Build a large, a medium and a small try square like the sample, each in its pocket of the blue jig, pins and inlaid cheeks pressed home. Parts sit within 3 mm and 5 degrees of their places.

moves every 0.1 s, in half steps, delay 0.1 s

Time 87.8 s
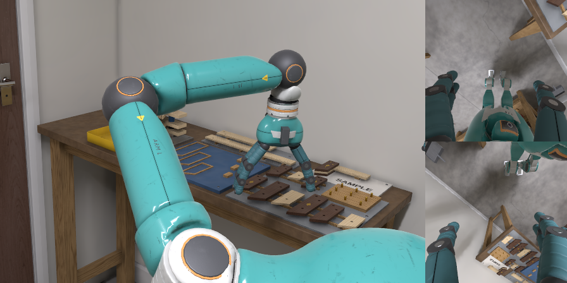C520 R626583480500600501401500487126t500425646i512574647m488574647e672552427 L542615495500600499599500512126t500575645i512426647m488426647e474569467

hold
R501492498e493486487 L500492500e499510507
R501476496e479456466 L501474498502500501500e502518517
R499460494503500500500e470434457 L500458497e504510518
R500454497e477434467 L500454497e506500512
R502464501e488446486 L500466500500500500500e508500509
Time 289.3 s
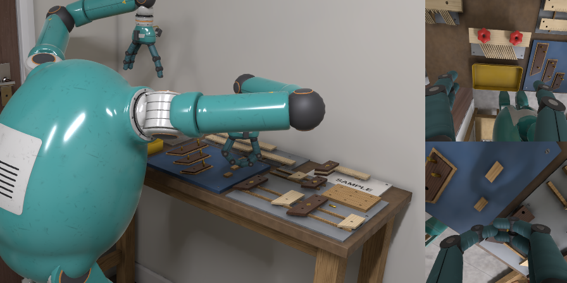C520 R533652612500600501599500511000t500494629i512504631m488504631e561589542 L453606696499600500579500439126t500575645i512426647m488426647e382570706

hold
hold
hold
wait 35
R517500491500494500500
R537500481500486500500
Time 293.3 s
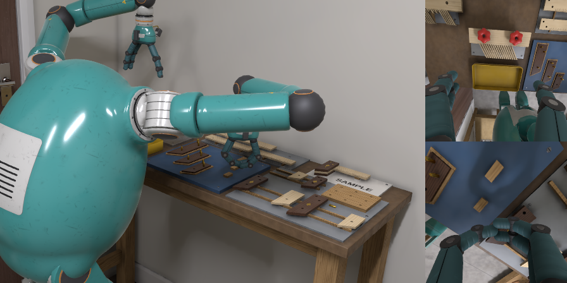C520 R533653612500600501599500512000t500494629i512504631m488504631e561589542 L453606696500600500579500439126t500575645i512426647m488426647e382570706

R560500468500478500500t500500499i500501500m500501500
R576498458500472500500t500498500i500503500m500503500
R585498452500468500500t500494500i500507500m500507500
R588498452500468500500t500496500i500505500m500505500
R590498453500468500500t500495500i500506500m500506500
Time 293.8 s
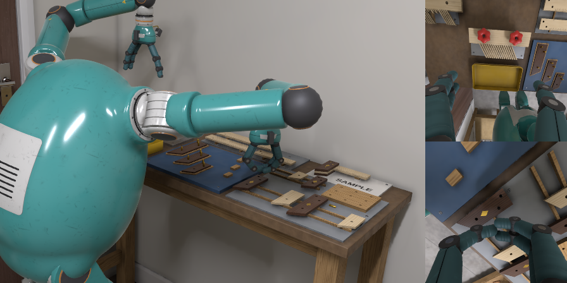C520 R553652602500600501593499536000t500491629i512508630m488507631e554581526 L453606696500600500579500439126t500575645i512426647m488426647e382570706

R590498453501466498500t500497500
R590498453501466498500t500496500i500504500m500504500
R590498453498466499500t500496500i500503500m500504500
R588498452498466499500
R588500452501466498500t500498500i500503500m500503500
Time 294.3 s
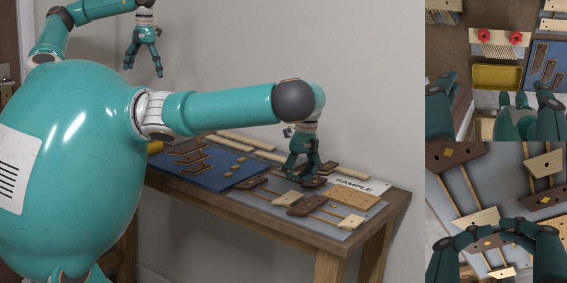C520 R578652589501600501578499563011t500485629i512513631m488513631e550578520 L453606696500600500579500439126t500575645i512426647m488426647e382570706

R579506457501470498500i500502500
R567514463498474499500m500501500
R542526479498484499500
R516532492
R504524498498498499500
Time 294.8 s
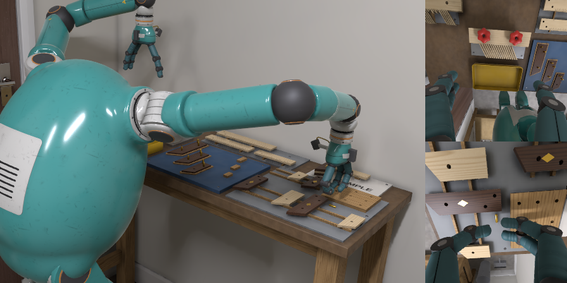C520 R595656580501600502563498578014t500484629i512515631m488515631e551579520 L453606696500600500579500439126t500575645i512426647m488426647e382570706

R500510500500498500500
hold
hold
hold
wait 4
R500512497
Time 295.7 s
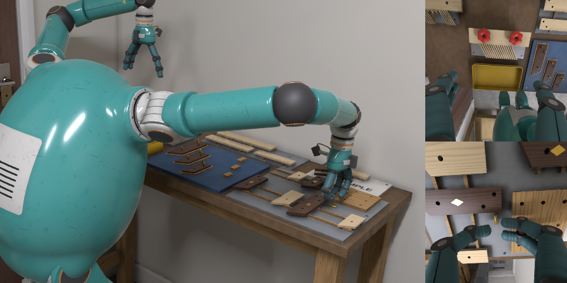C520 R595658580501600502562498578014t500484629i512515631m488515631e551580521 L453606696500600500579500439126t500575645i512426647m488426647e382570706

R498522496
R496522495
R498518496
R498514499
R500512500
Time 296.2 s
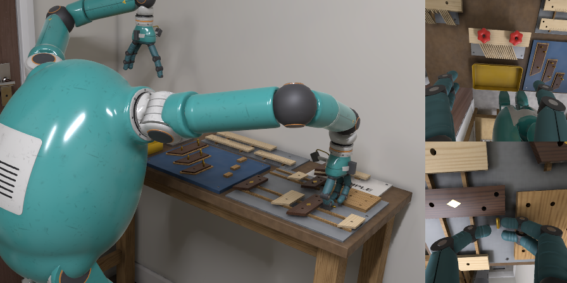C520 R595663579501600502562498578014t500484629i512515631m488515631e552580521 L453606696500600500579500439126t500575645i512426647m488426647e382570706

R500510500
R498508499
R498508499
hold
Ri500501501
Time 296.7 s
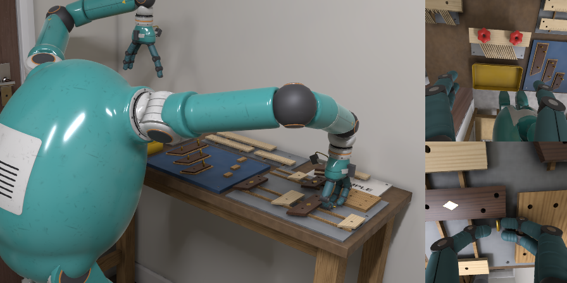C520 R595664579502600503562497578014t500484629i512515630m488515630e552581521 L453606696500600500579500439126t500575645i512426647m488426647e382570706

hold
Rm500501501
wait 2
R498506499
R497504498t500504500i500497501m500497501
Rt500505500i500496500m500495500
R498504499i500495500
Rt500504500i500494499m500494499
Rt500503500i500495500m500495500
Rt500503500i500495500m500495500
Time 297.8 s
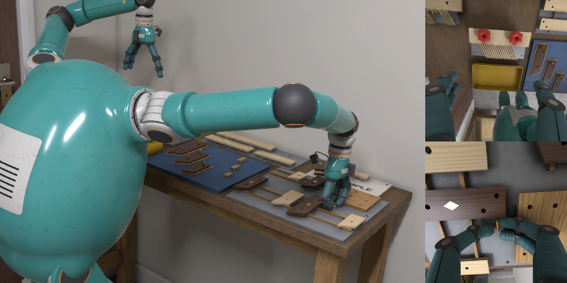C520 R594664579502600503562497578004t500489629i512511631m488510630e552581521 L453606696500600500579500439126t500575645i512426647m488426647e382570706

Rt500503500i500495500m500501500
Rt500504500i500496501
Rt500499500i500501501m500501501
R501504498t500501499i500501500m500497500
R501506498t500502498i500499500m500495499
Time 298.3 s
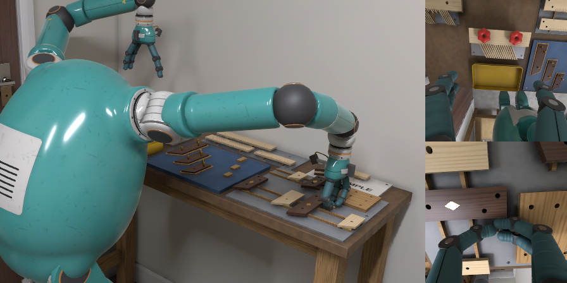C520 R594664579501600502562498578000t500492630i512505630m488509630e552581521 L453606696500600500579500439126t500575645i512426647m488426647e382570706

Ri500499500
R500508497
hold
hold
hold
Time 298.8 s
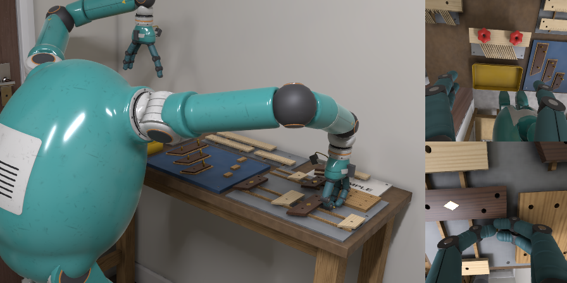C520 R594664579501600502562497578000t500492629i512504629m488508630e552581521 L453606696500600500579500439126t500575645i512426647m488426647e382570706

hold
hold
R498504499
hold
R501502498
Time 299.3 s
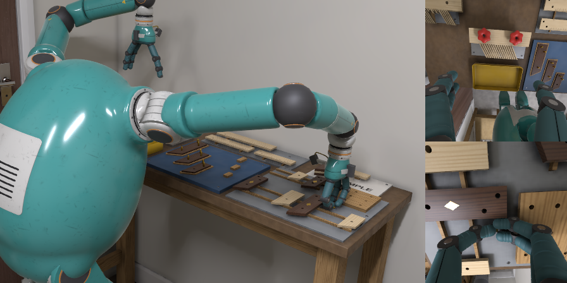C520 R594664579501600502562498578000t500491630i512504629m488507629e552581521 L453606696500600500579500439126t500575645i512426647m488426647e382570706

hold
R500502500
R500500500
hold
R500498500
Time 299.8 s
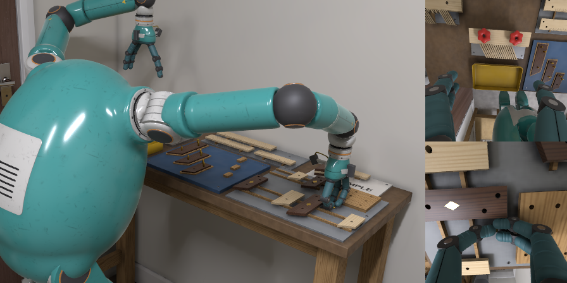C520 R594664579501600502562498578000t500492629i512504629m488506629e552581521 L453606696500600500579500439126t500575645i512426647m488426647e382570706

R500496500t500502499m500499500
R500494500m500499500
R500490500
R500488500i500499500m500499500
R500490500t500502499
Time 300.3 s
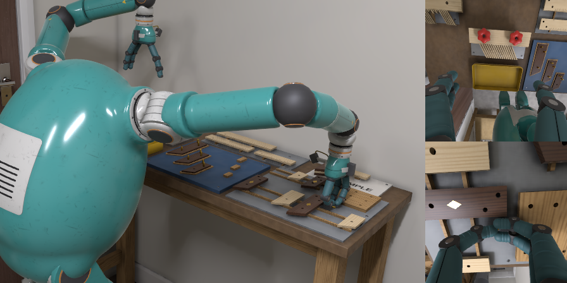C520 R594662578501600502562498578000t500494628i512504629m488504629e551580520 L453606696500600500579500439126t500575645i512426647m488426647e382570706

R500492500
Rm500499500
Rt500501500i500500501m500500501
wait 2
R500500500m500499500
Rt500502499i500498499m500498499
hold
Rt500501500i500499500
Rm500499500
R502508501497506500500t500501499
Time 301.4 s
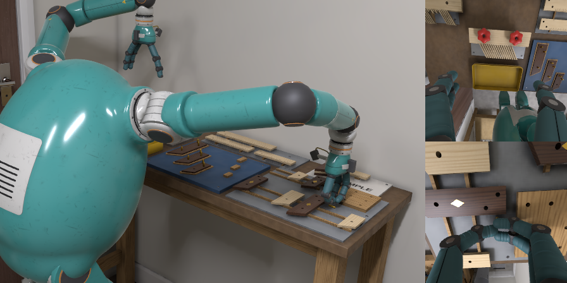C520 R594661578501600502562498578000t500494629i512504630m488504630e551580520 L453606696500600500579500439126t500575645i512426647m488426647e382570706

R502516501496510502500
R500516503
R502510501500502500500
R500506500500502500500
R500506500
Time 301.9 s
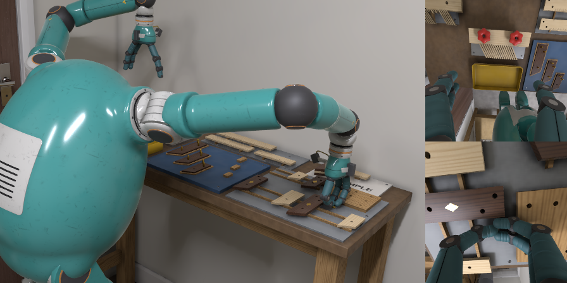C520 R595664579500600500566500575000t500494629i512504630m488504630e552582521 L453606696500600500579500439126t500575645i512426647m488426647e382570706

Rt500503499i500498499m500498499
hold
hold
Rt500502499
hold
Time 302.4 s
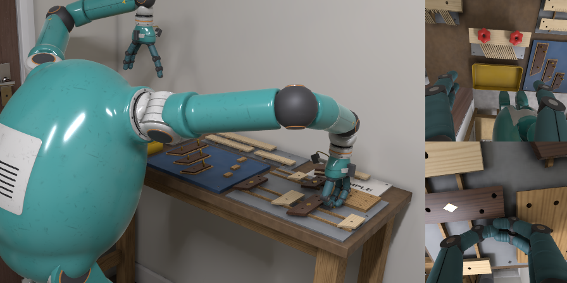C520 R595664579500600500566500575000t500495629i512504630m488504630e553582522 L453606696500600500579500439126t500575645i512426647m488426647e382570706

hold
R504504495
R507504491
R511504489
R510504490
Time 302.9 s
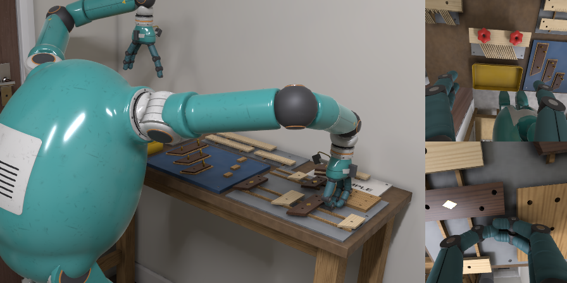C520 R596664578500600500566500575000t500495628i512503629m488503630e552582521 L453606696500600500579500439126t500575645i512426647m488426647e382570706

R510504490
R510504490
R510504490
R510502490
R507502491
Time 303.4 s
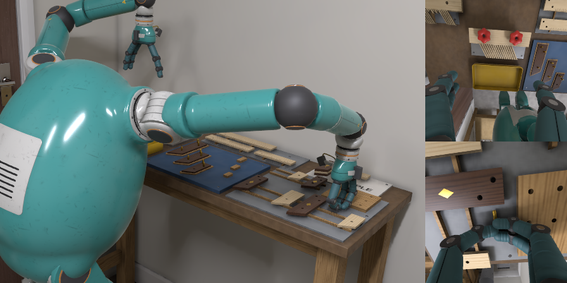C520 R598664576500600500566500575000t500495629i512503629m488503630e552582521 L453606696500600500579500439126t500575645i512426647m488426647e382570706

R505502494
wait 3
Rt500501500i500499500m500499500
hold
hold
Ri500499500
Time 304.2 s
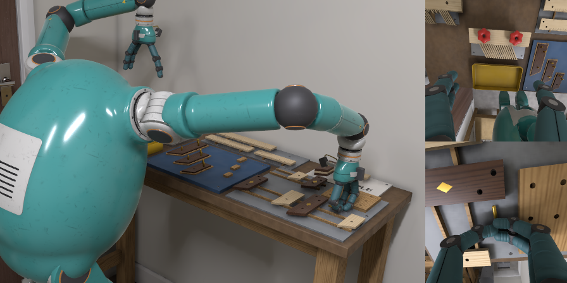C520 R599664575500600500566500575000t500494629i512504630m488504630e552582521 L453606696500600500579500439126t500575645i512426647m488426647e382570706

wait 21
R500484500t500500499i500500499m500500499
R500470500t500499500i500502500m500502500
R497470498499500502500t500492500i500509500m500509500
R492478497496498502500t500496500i500505500m500505500
R490486497495498504500t500489500i500512500m500512500
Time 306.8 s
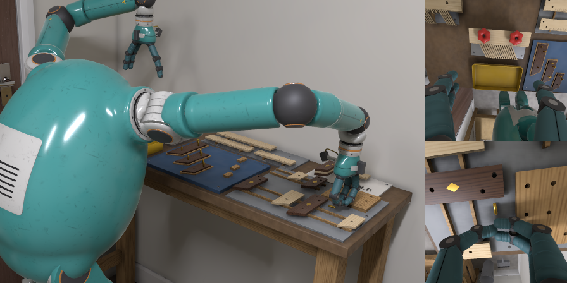C520 R599660574500600500566501575000t500492629i512506630m488506630e552580521 L453606696500600500579500439126t500575645i512426647m488426647e382570706

R488490496494498505500t500497500i500504500m500504500
R488492496494496505500t500489501i500511500m500511500
R489492494496496505500t500497500i500503500m500503500
R488492493496498505500t500490500i500510500m500510500
R486490495494498505500t500498499i500502500m500502500
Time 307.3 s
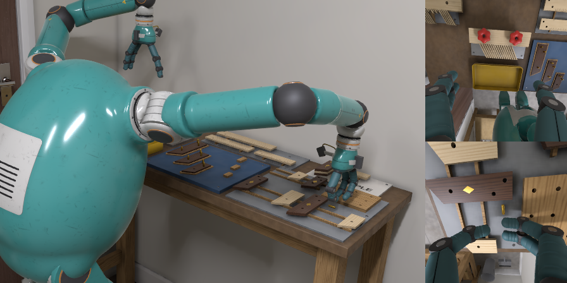C520 R596656573496600494563507577019t500481630i512518630m488518630e551580520 L453606696500600500579500439126t500575645i512426647m488426647e382570706

R486490495494498505500t500490501i500510500m500510500
R488492496494498505500t500498500i500502500m500502500
R488492496495496504500t500491501i500510500m500510500
R486492495495496504500t500499500i500502500m500502500
R488490493494498505500t500492502i500510503m500509503
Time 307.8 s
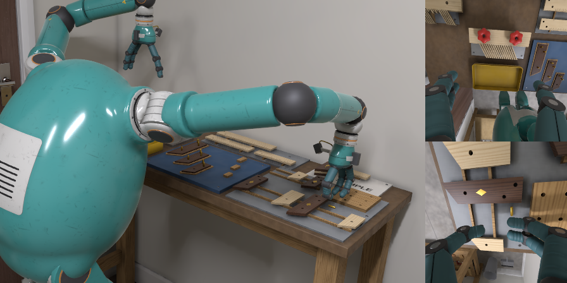C520 R592654571492599489561514578034t500474630i512525631m488525630e551579521 L453606696500600500579500439126t500575645i512426647m488426647e382570706

R489492494495498506500t500497501i500501500m500501500
R490498497496498505500t500493503i500509507m500509507
R492502497t500494505
R497504498499500502500t500490511i500510512m500510512
R498506499499500502500t500491511
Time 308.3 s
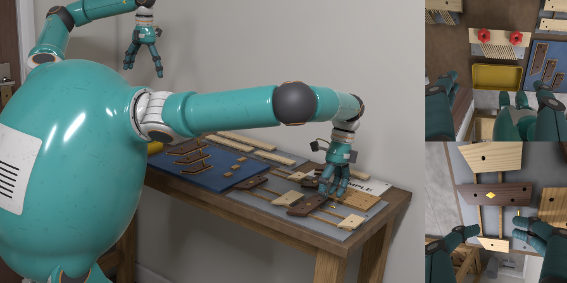C520 R589653570489598485559519578055t500464634i512537637m488537637e551579521 L453606696500600500579500439126t500575645i512426647m488426647e382570706

Ri500505507m500505507
hold
Ri500501501m500501501
hold
hold
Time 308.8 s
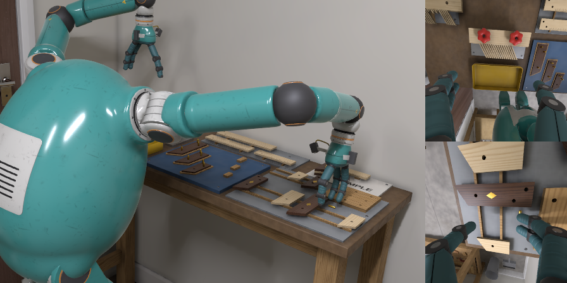C520 R589653570488598484559520578070t500456644i512543646m488543646e552580521 L453606696500600500579500439126t500575645i512426647m488426647e382570706

hold
hold
R498510503
R497518508
R498516506
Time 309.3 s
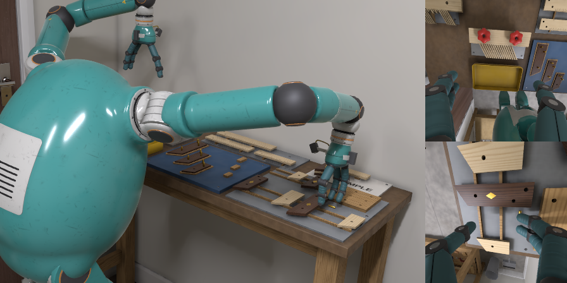C520 R589654570488598484559520578069t500456644i512543645m488543645e552580521 L453606696500600500579500439126t500575645i512426647m488426647e382570706

R499510502
R499508502
R500508500
R500506500
R500506500
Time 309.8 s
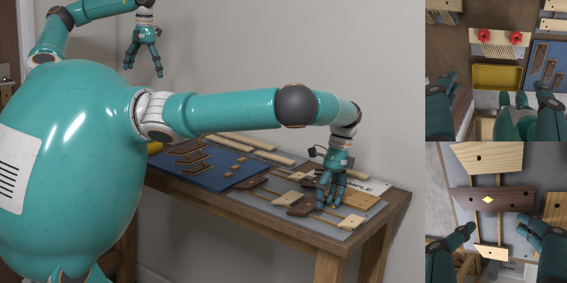C520 R588657571488598484559520578069t500456644i512543645m488543645e552581522 L453606696500600500579500439126t500575645i512426647m488426647e382570706

hold
hold
hold
hold
hold
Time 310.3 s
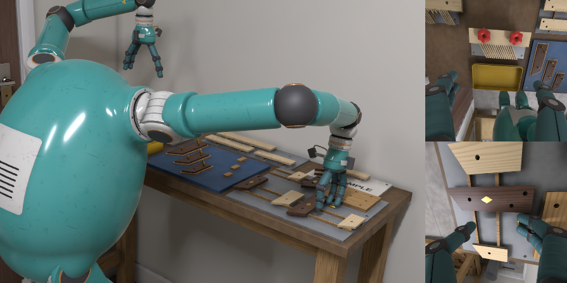C520 R589658571488598485559519578069t500456644i512543645m488543645e552581522 L453606696500600500579500439126t500575645i512426647m488426647e382570706

hold
hold
hold
hold
hold
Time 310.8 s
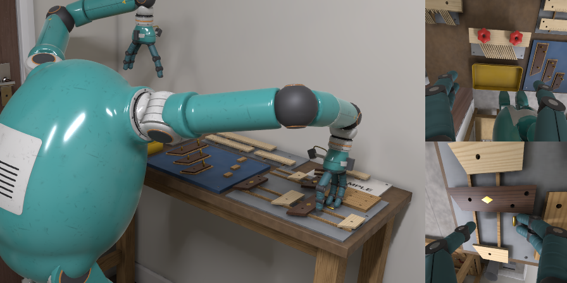C520 R588658571488598484559520578069t500456644i512543645m488543645e553581522 L453606696500600500579500439126t500575645i512426647m488426647e382570706

R497482500
R494466501498504499500i500499500m500499500
R496470499498516496500t500504500i500496500m500496500
R500484500496528495500t500502497i500497497m500497497
R502494501496534495500t500509499i500494499m500494499
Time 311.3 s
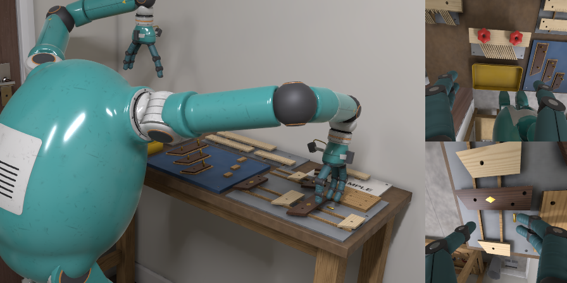C520 R588653571489598484566519573066t500458644i512541645m488541645e551579521 L453606696500600500579500439126t500575645i512426647m488426647e382570706

R502500504498536493500t500500497i500499496m500499496
R503502502496538492500t500503499i500499500m500499500
R502502501495536494500t500510497i500493499m500493499
R502502501496536495500t500500496i500499496m500499496
R503502502498536493500t500504500i500496499m500496499
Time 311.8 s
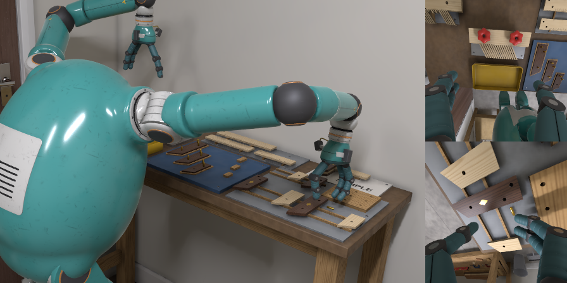C520 R588653571489598485586517548057t500463641i512537643m488537643e552580521 L453606696500600500579500439126t500575645i512426647m488426647e382570706

R503502502496536492500t500493500i500503496m500503496
R502502501496536492500t500499495i500500494m500500494
R500502503498536493500t500498494i500500494m500500494
R503500502496536495500t500501495i500498495m500498495
R503502502496536495500t500501496i500499497m500499497
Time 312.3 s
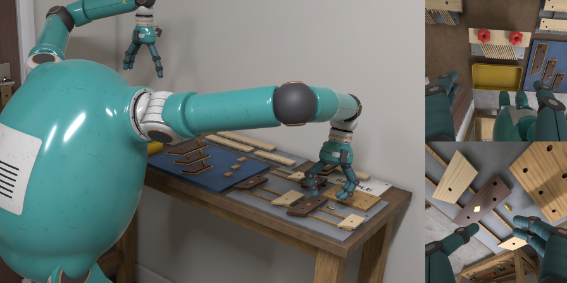C520 R589653572490598486598512515053t500464636i512535636m488535636e552580521 L453606696500600500579500439126t500575645i512426647m488426647e382570706

R503502502496536492500i500498496m500498496
R502502501496536492500t500502496
R502502501498536493500t500505500i500497499m500497499
R502502501498536493500t500511499i500491497m500491497
R503500502496538495500t500503499i500499500m500499500
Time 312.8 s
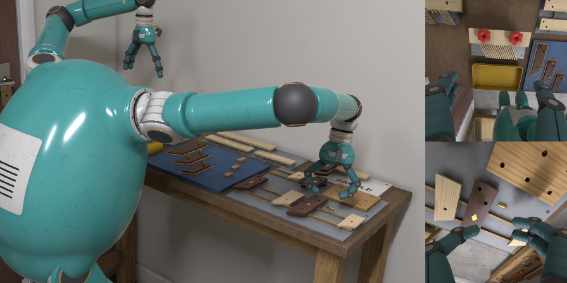C520 R589654573490599487598507480048t500466631i512532631m488532631e552580521 L453606696500600500579500439126t500575645i512426647m488426647e382570706

R503500502496538495500t500504497i500496498m500496498
R502502504498536493500t500506496i500495499m500495499
R502502501498536493500t500505498i500496499m500496499
R502502501496536495500t500499501i500501501m500501501
R503502502496536495500i500502501m500502501
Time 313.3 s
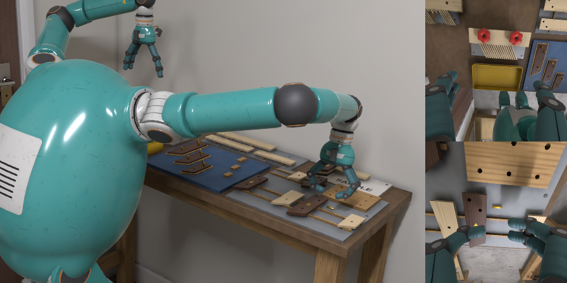C520 R590654573491599487585501447031t500476628i512525629m488525629e552580521 L453606696500600500579500439126t500575645i512426647m488426647e382570706

R503502502498536493500t500497501i500501501m500501501
R502502501498536493500
R502500501496536495500t500501500i500500501m500500501
R502502504496536495500t500504499i500498499m500498499
R502502504498536493500t500503500i500497500m500497500
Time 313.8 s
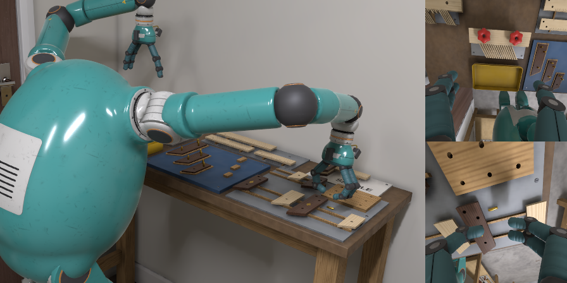C520 R591654574492599488561495421036t500473629i512526630m488526630e552581522 L453606696500600500579500439126t500575645i512426647m488426647e382570706

R502502501498538493500t500506498i500496498m500496498
R502502501499538494500t500501501i500497501m500498501
R503502502498536496500t500502499i500498499m500498499
R503500502496536495500t500507497i500493498m500493498
R503502502498536493500t500499500i500499500m500499500
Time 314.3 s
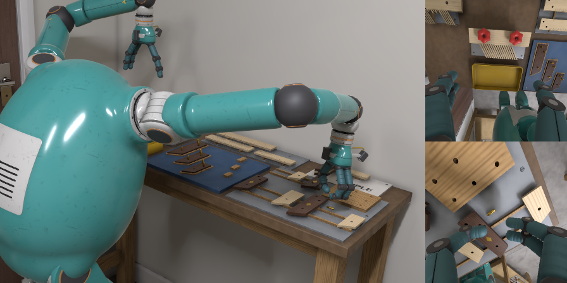C520 R591655574492599489529492405028t500477629i512522630m488523630e553581522 L453606696500600500579500439126t500575645i512426647m488426647e382570706

R502502501499536494500t500504499i500495499m500495499
R502500501498536496500t500499503i500500502m500500502
R502500504496536495500t500503500i500498500m500498500
R502502504498536493500t500500501i500499501m500499501
R502502501499536494500t500504498i500496499m500496499
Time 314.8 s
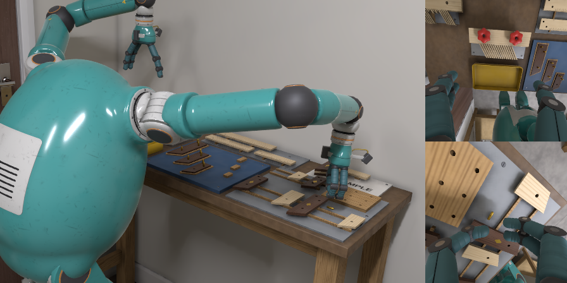C520 R592655575493599489494489401020t500481629i512518630m488519630e553582522 L453606696500600500579500439126t500575645i512426647m488426647e382570706

R503502500498538496500t500501501i500498501m500498501
R503502502498536496500t500504499i500497499m500497499
R503502502498526496500t500501502i500499501m500499501
R502500501500512497500t500504498i500496498m500496498
R500500500500504500500t500500501i500500501m500500501
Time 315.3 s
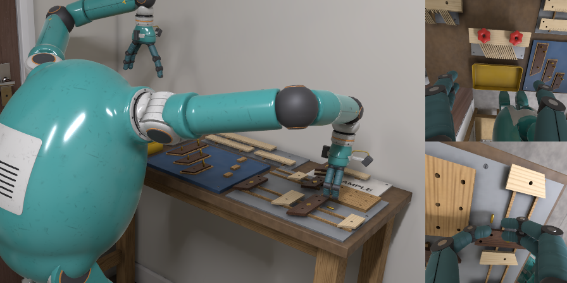C520 R593656576494599490462489408013t500484628i512515630m488515630e553582522 L453606696500600500579500439126t500575645i512426647m488426647e382570706

Rt500499501m500500501
hold
hold
R500510500500498500500e501494506
R500520503498498499500t500504498i500497499m500497499e501492508
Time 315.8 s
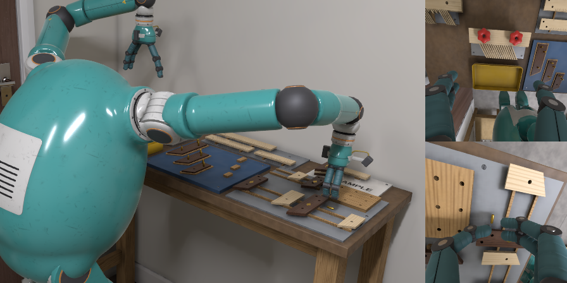C520 R593656576493599490461488409013t500484630i512515630m488515631e553582523 L453606696500600500579500439126t500575645i512426647m488426647e382570706

R501522506500498497500t500501500i500499500m500499500e503492512
R500520503498498499500t500508496i500494497m500494497e501492511
R500518500498498499500t500500501i500499501m500499501e503494510
R498520499t500504499i500497499m500496499e503496510
R498518499t500498502i500500501m500500501e501494508
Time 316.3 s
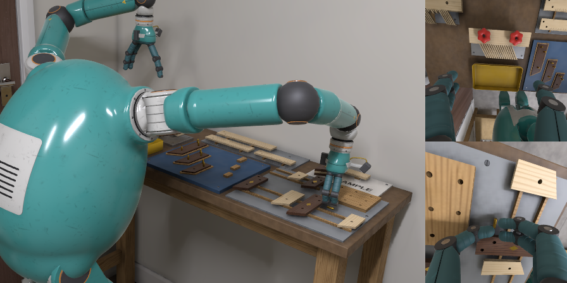C520 R593662576495599489462488408006t500488628i512511630m488511630e554580525 L453605696500600500579500439126t500575645i512426647m488426647e382570706

R499512502t500503499i500497499m500497499e502496507
R500510500t500499501i500500501m500501501e500498503
R500510497e500498503
R500508500
R500506500
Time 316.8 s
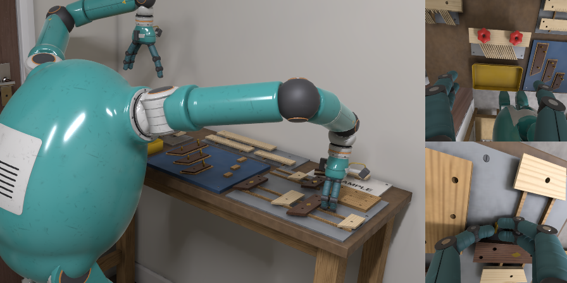C520 R593665576495599489462488408005t500489629i512510630m488511630e554579527 L453606696500600500579500439126t500575645i512426647m488426647e382570706

R500506500
hold
Rt500498501
Rt500498502
hold
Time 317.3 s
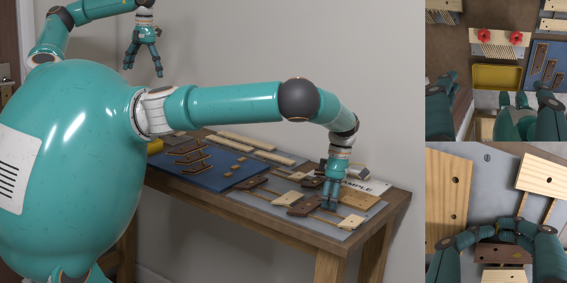C520 R593665577495599489462488408004t500489628i512511631m488511630e554579527 L453606696500600500579500439126t500575645i512426647m488426647e382570706

Rt500497502
hold
Rt500497503
hold
Rt500503502i500495500m500496501
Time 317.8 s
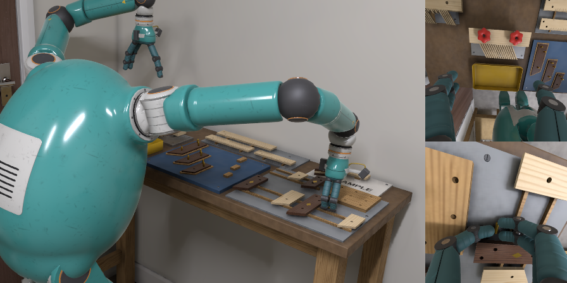C520 R593665577495599489462488408004t500489628i512511631m488511630e554579527 L453606696500600500579500439126t500575645i512426647m488426647e382570706

Rt500503501
R498504499t500504501i500495500m500495500
Rt500499500i500500499m500499499
Rt500501499i500498498m500498498
Rt500502498i500497498m500497498
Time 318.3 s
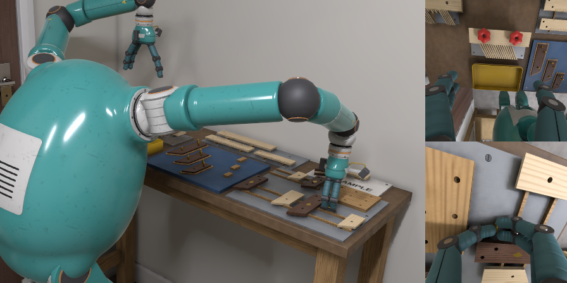C520 R593665577496599489462489408000t500491629i512508631m488508631e554579527 L453606696500600500579500439126t500575645i512426647m488426647e382570706

hold
hold
R500502497
R500500497
hold
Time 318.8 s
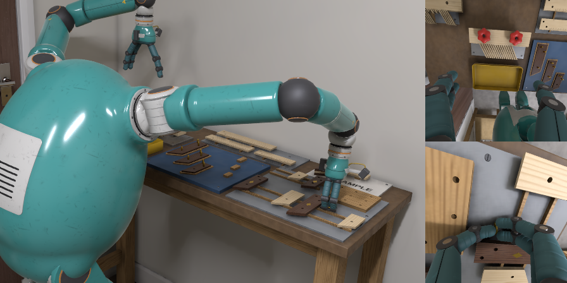C520 R593665577495599489462488408000t500491628i512508631m488508630e554579527 L453606696500600500579500439126t500575645i512426647m488426647e382570706

hold
R500500500
hold
R500498500
R500494500
R500490500
R500488500
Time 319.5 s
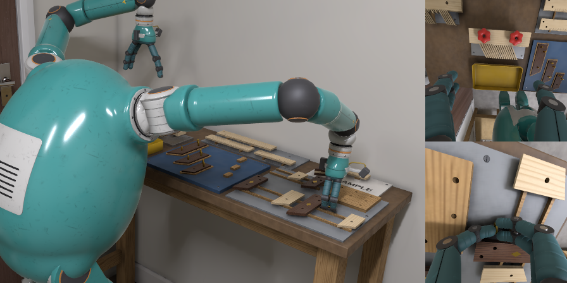C520 R593664576495599489462488408000t500491629i512508631m488508630e554579527 L453606696500600500579500439126t500575645i512426647m488426647e382570706

R500486500
R500486500
hold
R499498502
hold
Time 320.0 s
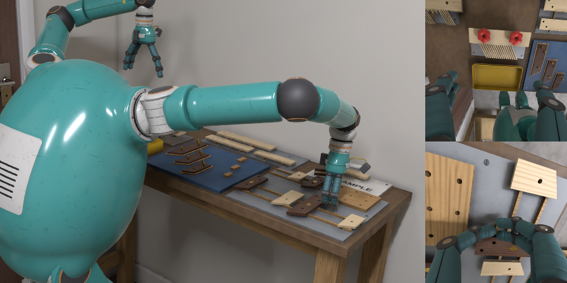C520 R593661576495599489462488408000t500491629i512508631m488508630e554579526 L453606696500600500579500439126t500575645i512426647m488426647e382570706

hold
hold
R500492500
R500484500
R500482500
R500482500
